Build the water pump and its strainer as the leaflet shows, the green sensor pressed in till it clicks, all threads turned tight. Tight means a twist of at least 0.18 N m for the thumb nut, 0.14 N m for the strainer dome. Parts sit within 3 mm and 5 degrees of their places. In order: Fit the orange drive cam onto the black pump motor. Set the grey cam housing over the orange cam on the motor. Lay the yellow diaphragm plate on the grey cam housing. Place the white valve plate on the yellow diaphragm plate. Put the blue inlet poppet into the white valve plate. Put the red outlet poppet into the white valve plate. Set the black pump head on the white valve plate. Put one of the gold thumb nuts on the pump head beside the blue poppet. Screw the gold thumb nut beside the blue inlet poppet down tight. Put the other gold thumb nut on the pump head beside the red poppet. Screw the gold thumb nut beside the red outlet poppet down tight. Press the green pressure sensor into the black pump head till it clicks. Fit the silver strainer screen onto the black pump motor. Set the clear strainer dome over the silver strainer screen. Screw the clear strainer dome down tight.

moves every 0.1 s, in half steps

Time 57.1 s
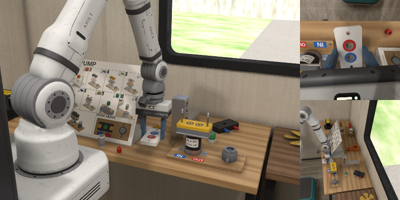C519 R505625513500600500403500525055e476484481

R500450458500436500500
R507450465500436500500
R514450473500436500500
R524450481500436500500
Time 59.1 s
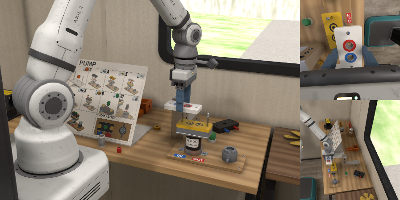C519 R528596507500600500460500408055e473476464

R527502517499500498500
R535506523
R536506525
R531508521
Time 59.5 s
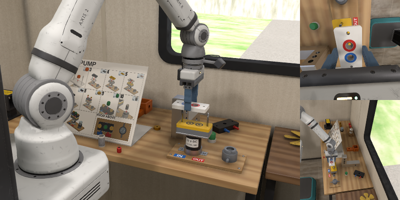C519 R536597512500600500460500408055e478479468

R527510517
R517510513
R510510508
R504506502
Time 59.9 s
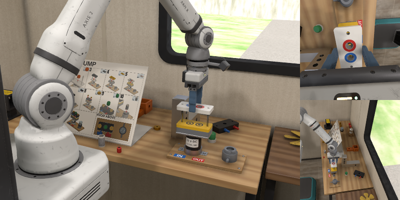C519 R539600514500600500460500408055e482482471

hold
R500500500500498500500
hold
hold
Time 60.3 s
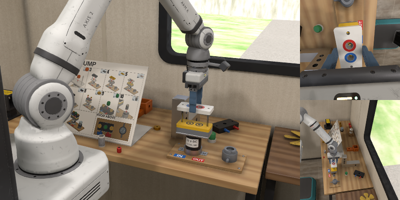C519 R539600515500600500461500408055e482482471

hold
R499502498
R499506498
R500508500
R500508500
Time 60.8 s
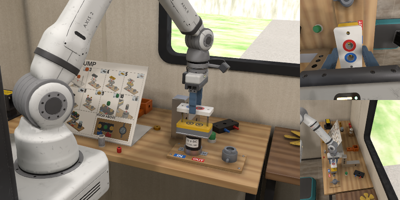C519 R539601514500600500461500408055e483482471

R500508500
R500508500
hold
hold
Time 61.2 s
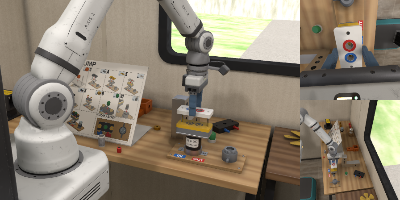C519 R539603514500600500461500408055e484483472

hold
hold
R500510500
R500522500
R500528500
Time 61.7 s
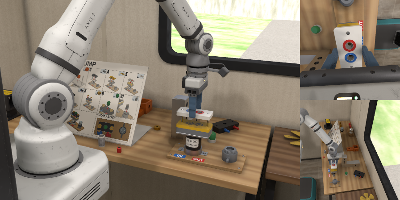C519 R539605514500600500461500408055e485484473

R500528500
R499524498
R500520500
R500516500
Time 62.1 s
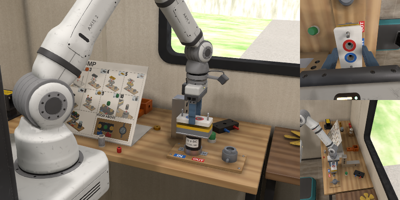C519 R539611514500600500461500408055e487486475

R500512500
hold
hold
R499500498
hold
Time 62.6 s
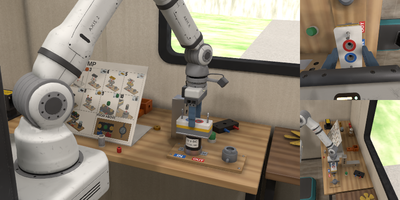C519 R539613514500600500461500408055e488487475

R500500500500502500510
hold
hold
hold
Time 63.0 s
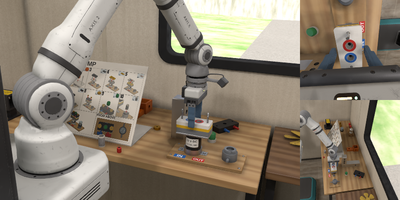C519 R539613514500600500460500408065e488487475

R500496500
R500482500
R502464499502500499466
R508444505
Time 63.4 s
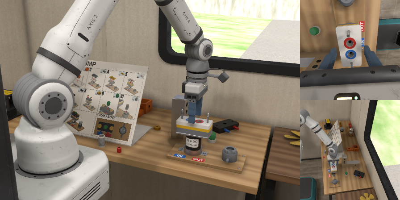C519 R540607514501600500461501408060e486485474

R513430511501500497500
R524412520503500493500
R531398523505498492500
R531388523506498491500
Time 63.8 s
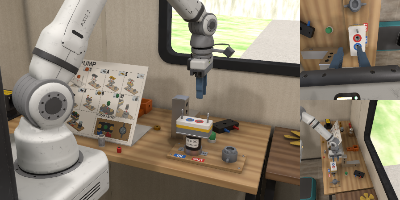C519 R545587519505600503461505408031e480480469

R526384524506500491500
R516380523506498491500
R505378520504496491500
R490380518503496489500
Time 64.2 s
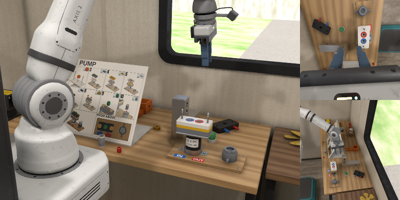C519 R548561523512599507463511408031e472475464

R475384517501494490500
R452392517498490489500
R433406517494486490500
R411428519490484487500
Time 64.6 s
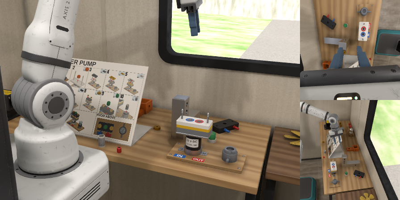C519 R536538527520598506472512405031e461470459

R399450522486480485500
R390472527483476484500
R389488533482474483500
R393496544483470480500
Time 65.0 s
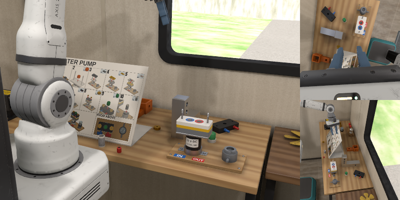C519 R512533534533594499491502400031e449467454

R398498555486468478500
R404498565493470476500
R407496575497470476500
R412494582500470477500
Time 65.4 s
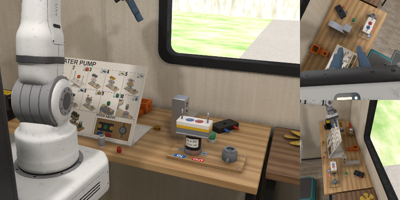C519 R490532549550586504514496401031e443467456

R415492587503472477500
R416490589508476479500
R414490590512476481500
R411488589514476484500
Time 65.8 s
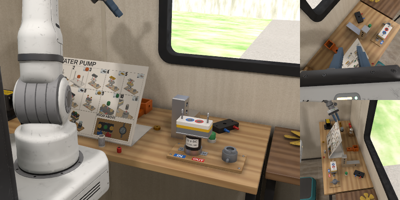C519 R471530568561577519532498405031e439469464

R409488586513478487500
R408488584516480488500
R405490583516480488500
R401492579517480490500
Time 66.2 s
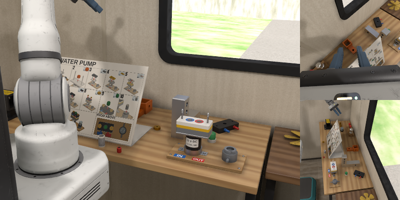C519 R450527586564568537546505411031e432473473

R399496576518482491500
R397504570516482492500
R396514568515482493500
R396526563516482495500
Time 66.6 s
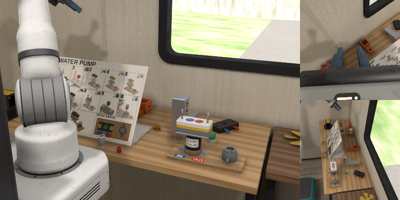C519 R427529602561559553558512419031e424478483

R397538558513484494500
R402552550511486495500
R409566546510486497500
R416580539507486496500
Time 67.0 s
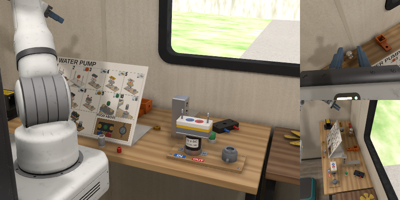C519 R406541613557552563567516427031e413486493

R423590531504488495500
R432598523502488496500
R443604518501490497500
R454610509498492497500
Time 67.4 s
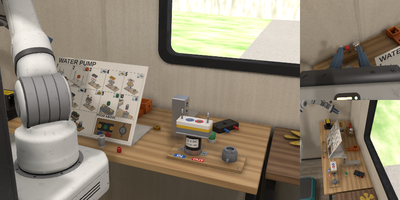C519 R392563617554550568572514433031e404497501

R461616505496492498500
R468620498495492496500
R477620493493494497500
R486620488493494497500
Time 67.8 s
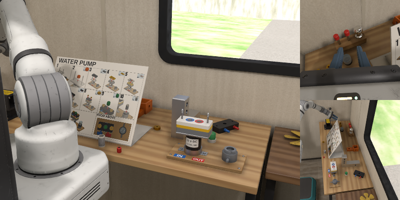C519 R386590617552551569576510436031e397509508

R494620483492496498500
R500616477491496496500
R503608475491496496500
R506594475492498498500
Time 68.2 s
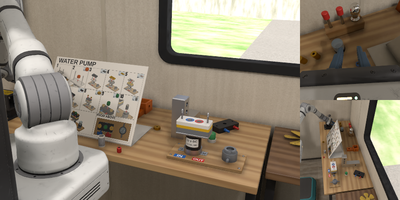C519 R386615612551554567578503438031e392519513

R507578477493500500500
R508562479495498499500
R507550481495498499500
R504530488
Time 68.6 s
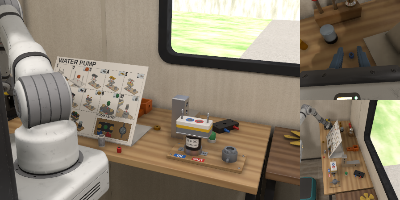C519 R387628608551556565579500438031e391526516

hold
hold
hold
hold
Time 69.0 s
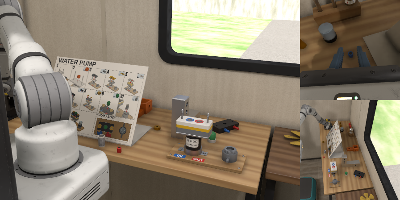C519 R387628608551556565579500438031e390526516

R503510505
R506522510
R509530511
R508528509
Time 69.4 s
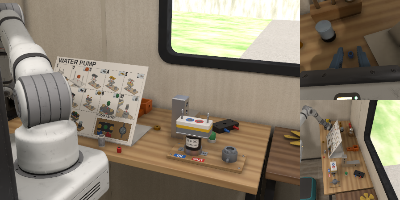C519 R389633610551556565578500438031e391530518

R508524509
R507520508
R506516506
R503512505
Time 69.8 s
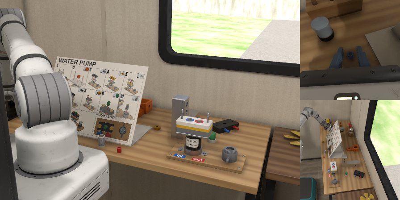C519 R390637611551557565578500438031e391534520

hold
hold
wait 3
R500500500500500500475
hold
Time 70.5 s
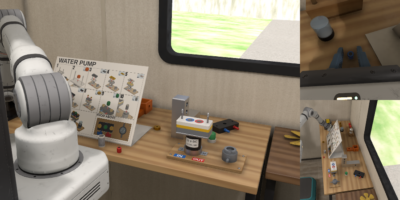C519 R390638612551556565579500438031e391535520

hold
hold
hold
hold
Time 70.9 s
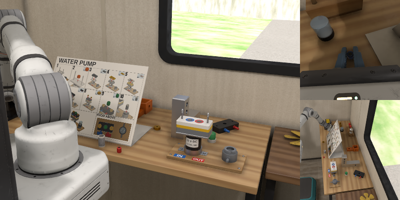C519 R390638612551556565579500438014e391535520

R502490499
R500476500
R500456500
R499438503
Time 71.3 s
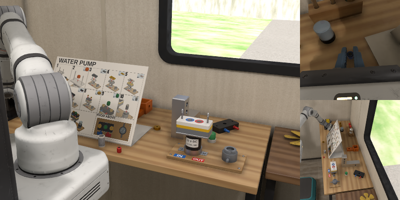C519 R390633612551556565579500438014e392531519

R497416507502502499500
R496398512
R495386515503502501500
R499378514504502500500
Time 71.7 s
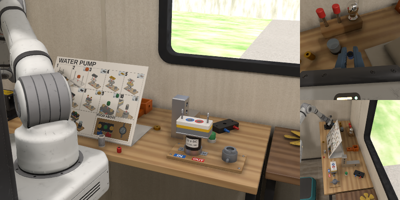C519 R389611614552556565578501437014e395519514

R505374511504502500500
R513374506503502501500
R526376501501506502500
R543382497501508502500
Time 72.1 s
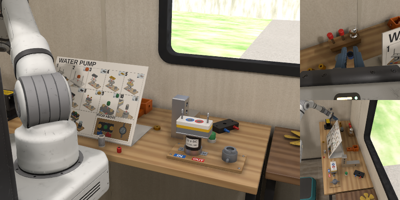C519 R392584615553554565576503436014e400505507

R564396494501510502500
R587412489501514502500
R604432486500518500500
R616454483498522501500
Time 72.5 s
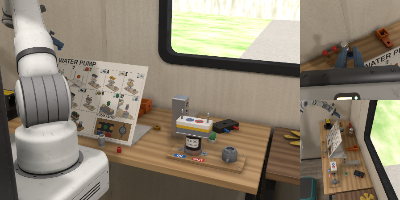C519 R410564613558555560570504428014e410493501

R621472480498524501500
R625484475498524501500
R627492470499524498500
R625496464497524499500
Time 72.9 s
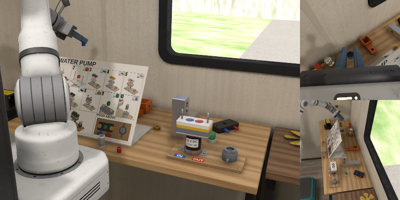C519 R438560608568556548556503417014e421488499

R622498458497524499500
R622500454498526501500
R619500449500526500500
R616500444499526498500
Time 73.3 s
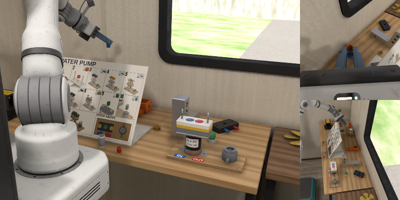C519 R464560598575557534539503408014e431485496

R613500436497526499500
R610500431497524499500
R607500426498526501500
R602500422498526501500
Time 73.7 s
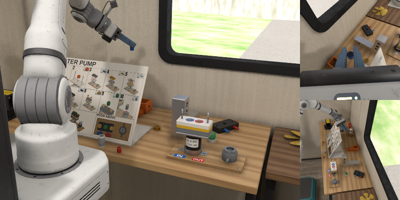C519 R489560583580557518521501402014e440481492

R596500416499526498500
R593500411499526498500
R590498405497528499500
R585500401498528501500
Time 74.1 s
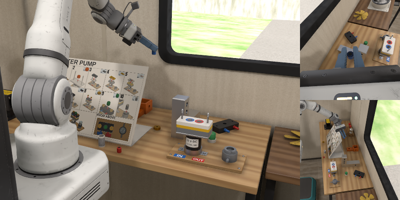C519 R510561564582557501501500400014e448478485

R579502398500528500500
R574504394499528498500
R569512390499528498500
R564524389499526498500
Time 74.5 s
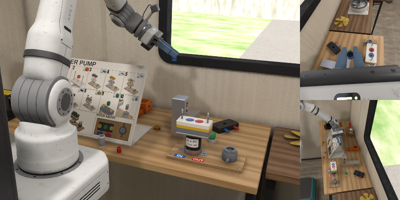C519 R527562541581557484481500402014e454475478

R554542397499526498500
R544566410499524498500
R533584431499518498500
R519594451499512498500
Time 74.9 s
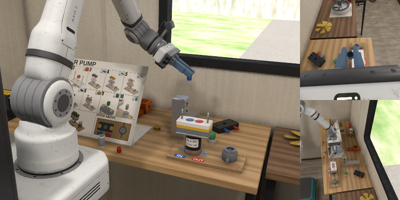C519 R537576521578556471464500407014e461478480

R508592467500508500500
R502586480
R499574487
R497562490
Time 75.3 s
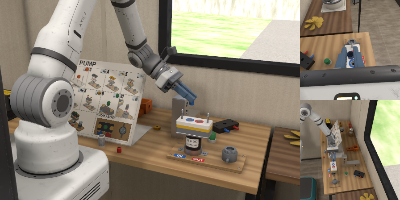C519 R538594516577556468461500408014e468485489

R496548493
R497536495499500503500
R498524497
hold
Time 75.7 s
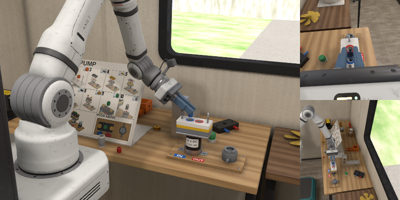C519 R538603515576556468461500408014e471489494

hold
hold
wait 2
R501502502
R499506503502500499500
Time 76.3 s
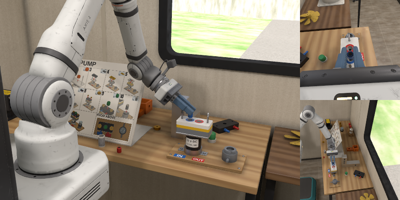C519 R538603515576557468461500408014e471489494

R499508503
R498508501
R500508500
R500510500
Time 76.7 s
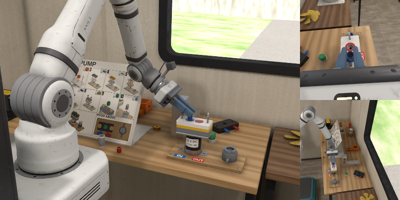C519 R538605515576556468461500408014e471490495

R500510500
R500510500
R500508500
R500508500
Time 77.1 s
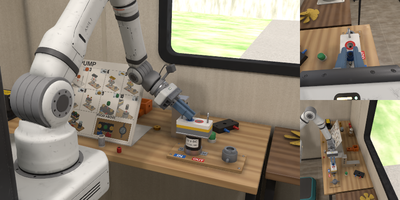C519 R538607515576556468461500408014e472492496

R500506500
hold
hold
R500500500
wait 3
R500500500500500500512
hold
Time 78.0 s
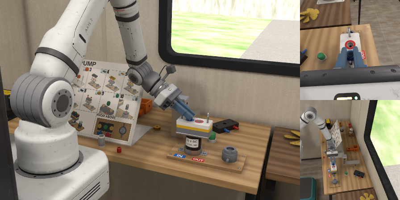C519 R538608516576556468461500408014e472492497

hold
hold
hold
hold
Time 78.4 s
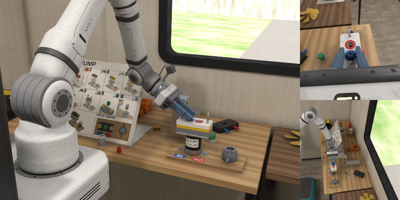C519 R538608516576556468461500408026e472492497

R496496500
R486488504
R473478509
R461466517
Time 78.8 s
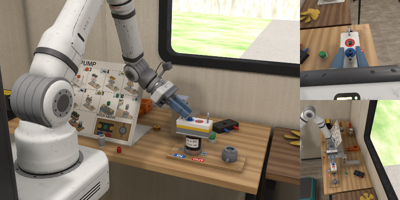C519 R534605517576556468461501408026e469490496

R447468516499498498506
R427490502500494500500
R411514489500488500500
R406532476501482502500
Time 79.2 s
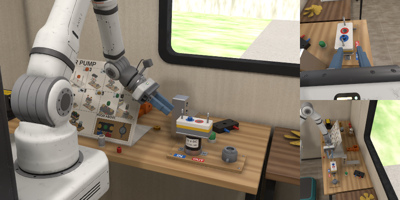C519 R517604517578556474468501405032e460487495

R404542469501478502500
R404546469502478503500
R401550480502476503500
R402552496503474505500
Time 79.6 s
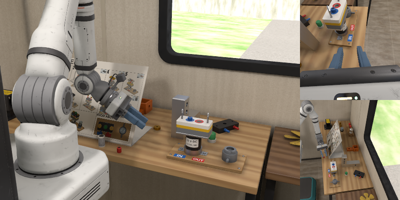C519 R495615512581558489485502401032e448488500

R404550512504474507500
R411546519501476506500
R419540521499478505500
R430534519497480507500
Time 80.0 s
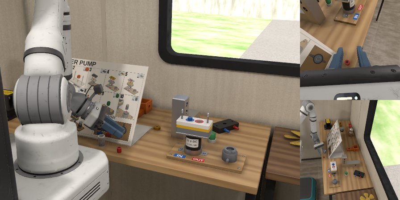C519 R476624516579561504503502400032e432495508

R441526515496484505500
R454520509498488504500
R468514505498492504500
R485506502498496501500
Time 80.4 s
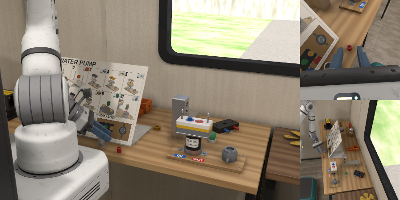C519 R467628517577563509511500401032e423498510

hold
hold
R512512504
R523524507
